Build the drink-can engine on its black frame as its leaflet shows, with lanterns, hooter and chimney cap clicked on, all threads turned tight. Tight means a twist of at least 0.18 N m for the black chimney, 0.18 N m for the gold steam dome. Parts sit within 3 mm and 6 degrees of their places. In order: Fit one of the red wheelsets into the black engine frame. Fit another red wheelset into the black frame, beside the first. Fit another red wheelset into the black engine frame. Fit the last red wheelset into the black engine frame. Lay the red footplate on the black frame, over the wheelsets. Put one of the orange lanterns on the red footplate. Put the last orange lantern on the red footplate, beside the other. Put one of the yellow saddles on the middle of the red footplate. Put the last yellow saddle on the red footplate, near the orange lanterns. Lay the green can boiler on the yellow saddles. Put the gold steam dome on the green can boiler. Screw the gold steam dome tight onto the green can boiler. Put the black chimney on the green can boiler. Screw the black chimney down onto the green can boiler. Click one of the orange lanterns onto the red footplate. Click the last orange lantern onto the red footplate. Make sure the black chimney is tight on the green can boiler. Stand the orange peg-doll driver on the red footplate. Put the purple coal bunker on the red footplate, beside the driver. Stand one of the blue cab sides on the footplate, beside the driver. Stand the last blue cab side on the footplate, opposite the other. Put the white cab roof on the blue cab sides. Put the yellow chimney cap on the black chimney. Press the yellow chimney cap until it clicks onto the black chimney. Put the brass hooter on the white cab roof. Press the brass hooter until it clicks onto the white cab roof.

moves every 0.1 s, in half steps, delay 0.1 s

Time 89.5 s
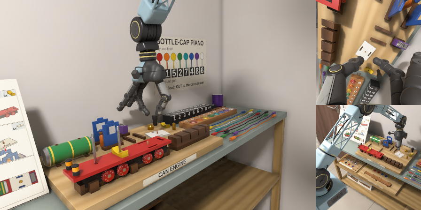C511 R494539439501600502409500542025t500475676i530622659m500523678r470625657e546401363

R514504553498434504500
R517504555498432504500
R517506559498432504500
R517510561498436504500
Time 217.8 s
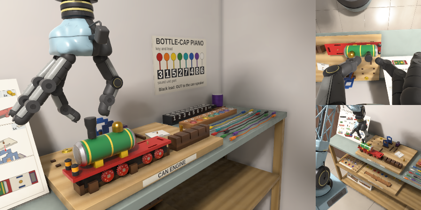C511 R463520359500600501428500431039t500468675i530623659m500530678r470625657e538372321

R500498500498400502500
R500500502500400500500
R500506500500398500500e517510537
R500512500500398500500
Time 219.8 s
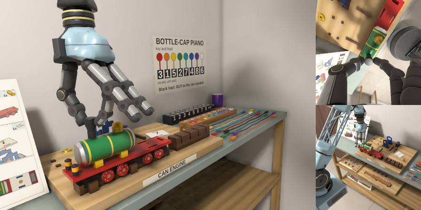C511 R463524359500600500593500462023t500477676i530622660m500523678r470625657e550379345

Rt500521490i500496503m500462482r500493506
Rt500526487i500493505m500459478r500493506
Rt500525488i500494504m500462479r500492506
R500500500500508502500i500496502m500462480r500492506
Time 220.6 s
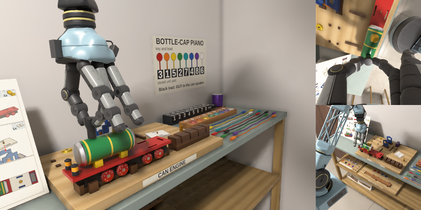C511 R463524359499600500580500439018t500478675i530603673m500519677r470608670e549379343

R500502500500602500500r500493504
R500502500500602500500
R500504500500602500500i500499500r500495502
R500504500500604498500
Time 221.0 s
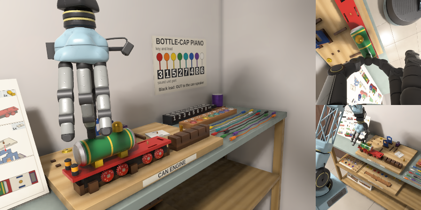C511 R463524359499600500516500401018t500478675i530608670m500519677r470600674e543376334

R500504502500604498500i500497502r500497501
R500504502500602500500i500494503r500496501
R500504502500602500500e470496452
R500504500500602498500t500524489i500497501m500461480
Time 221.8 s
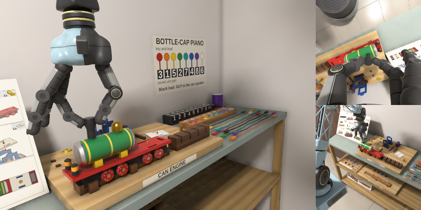C511 R463524359499600500402499480018t500478675i530598675m500519677r470594676e533374316

R504506502500602498500
R504506502500602498500
R504506502500602498500e470512452
R504506502500602498500
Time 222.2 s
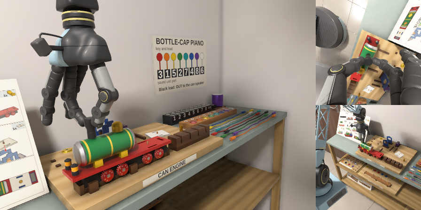C511 R463524359499600500416499554018t500478675i530595676m500519677r470594676e528375308

R504506502500604498500
R504506502500604498500
R504506502500600498500
R504508502500598498500
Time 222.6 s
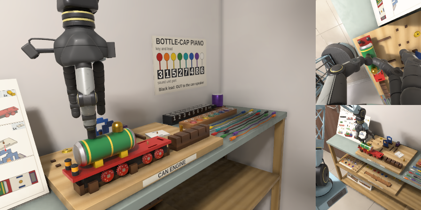C511 R463524359499600500477500597018t500478675i530595676m500519677r470594676e522377298

R504508502500598498500
R502508502500598498500e468524456
R502508502500598500500e468526456
R504508502500598500500e470526458
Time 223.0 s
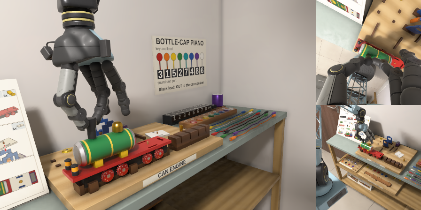C511 R463524359499600500548500588018t500478675i530595676m500519677r470594676e517381289

R502508502500586498500
R502508502498548498500
hold
R502508500500500500500
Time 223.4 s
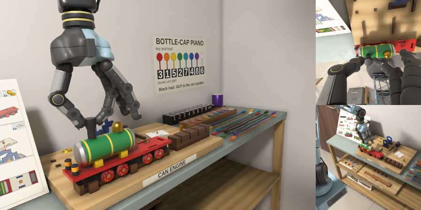C511 R463524359499600500584501555018t500478675i530595676m500519677r470594676e512385282

R502508500
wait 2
Rt500516493m500474489
Rt500504499m500493498
R502506500t500499500m500500501
Rm500501500
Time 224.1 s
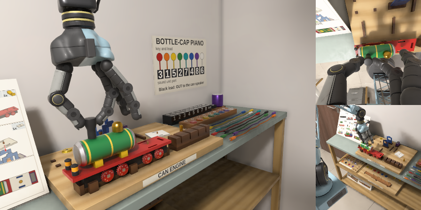C511 R463524359499600501584500555020t500477675i530595676m500520678r470594676e512385282

Rt500499500
Rm500500499
R502502500500500500500t500496500i500504498m500503500r500504498
Rt500491500i500514492m500509500r500513493
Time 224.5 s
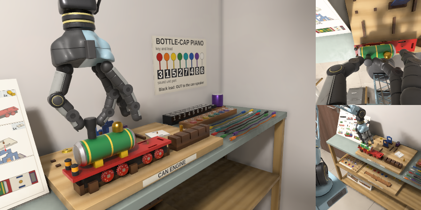C511 R463525359499600500583500555023t500475675i530595676m500522678r470594676e512385282

Rt500490500i500518489r500517491
Rt500495500i500519488m500505500r500520488
Rt500499500i500516489
Ri500511492r500510493
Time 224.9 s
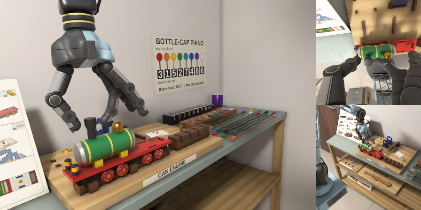C511 R463525359499600500584500555039t500467675i530615664m500530678r470614665e512385282

Ri500506495r500508494
Rr500506495
R500498500i500501499
R500496500i500501499
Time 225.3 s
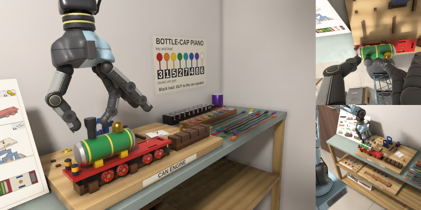C511 R463525359499600500584500555039t500468675i530624658m500530678r470623658e512385282

R502492500500496500500r500501499
R502490500500486500500i500502498
R500486500500468500500
R500484502500438500500
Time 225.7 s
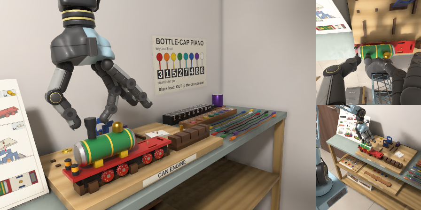C511 R463524359499600500579500561039t500468675i530623659m500530678r470624657e513384283

R500484502500414500500i500503497
R502490502500404500500
R500496500500404500500e525480536
R500498498498404500500
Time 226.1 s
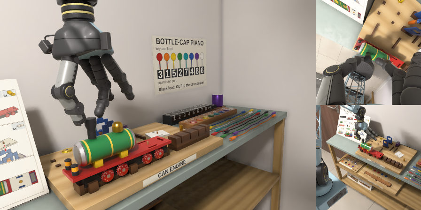C511 R463521359499600501527499596039t500468675i530623659m500530678r470624657e518379289

R500498500498404500500
R502498502500402500500
R502498500500402502500e523488534
R500500498500402502500
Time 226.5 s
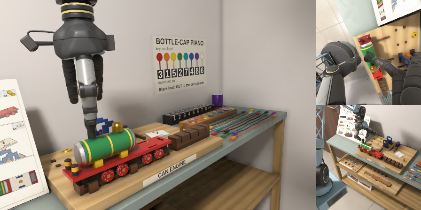C511 R463521359500600501456499590039t500468675i530623659m500530678r470624657e524375298

R500500500500402500500
R500498502500400500500
R500498500500400500500
R502498500500400500500
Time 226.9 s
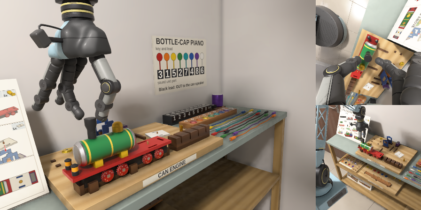C511 R463521359499600501407499536039t500468675i530623659m500530678r470624657e529373305

R502498500500398500500
R502498500498398500500
R500500500498400500500e521500536
R500500502500400502500
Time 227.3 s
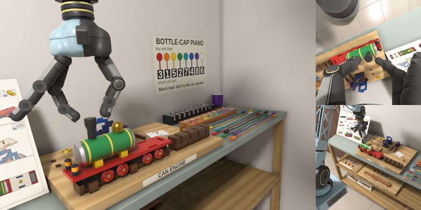C511 R463520359500600500408500461039t500468675i530623659m500530678r470624657e534372315

R500498500500398502500
R500498500500398500500
R500498500500400500500
R500500500500400500500
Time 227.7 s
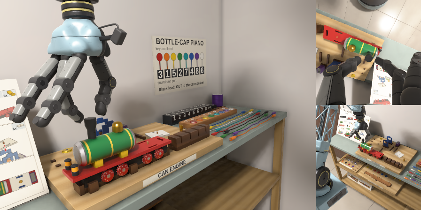C511 R463520359500600500460500408039t500468675i530623659m500530678r470624657e539372323

R502504500500400502500
R500508502500398502500e517510539
R500512500500398500500
R498512498500400500500
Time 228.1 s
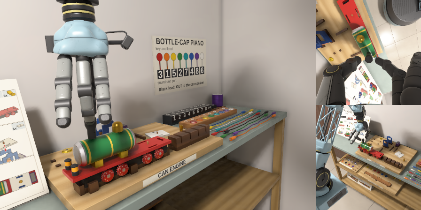C511 R463521359499600500535501406039t500468675i530623659m500530678r470624657e544374331

R500512500500400502500
R500512502500398502500
R500508500500422500500
R500504500500462500500
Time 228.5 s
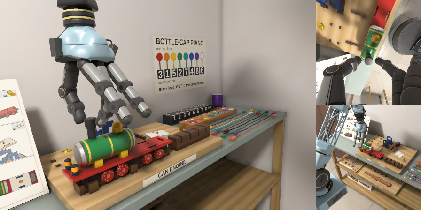C511 R463524359499600500589501455039t500468675i530623659m500530678r470624657e548378341

hold
hold
hold
Rt500503500i500502498m500497500
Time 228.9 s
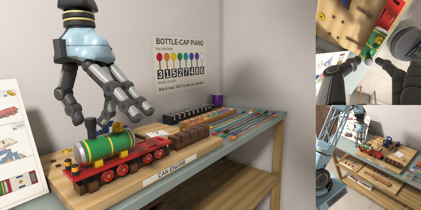C511 R463524359499600500593501463039t500468675i530623659m500530678r470624657e549379344

Rt500506500m500493500
Rt500509500m500490500
Rt500510500m500494500
Rt500506499i500502498m500490497r500498502
Rt500513495i500499501m500478490r500495505
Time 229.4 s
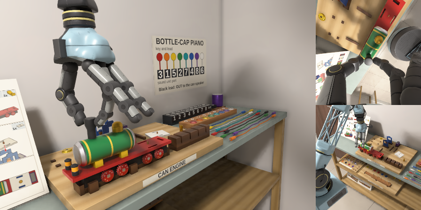C511 R463524359499600500593501463023t500476675i530622660m500522678r470624657e549379344

Rt500521490i500496504m500464481r500493506
Rt500523489i500493506m500462480r500492506
R500498500500506500500t500525489i500492506m500461480r500492506
R500498500500514500500i500492506r500492506e504502506
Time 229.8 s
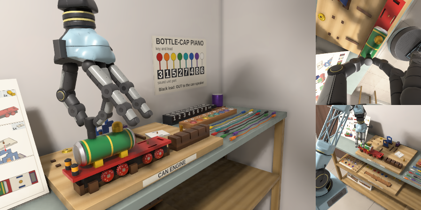C511 R463525359499600500593501463018t500478675i530617664m500520677r470617663e549379344

R500500500500538500500i500493505r500492505
R500500500500570500500r500492505
R500500500500592500500r500492505
R500500500500600500500r500492505
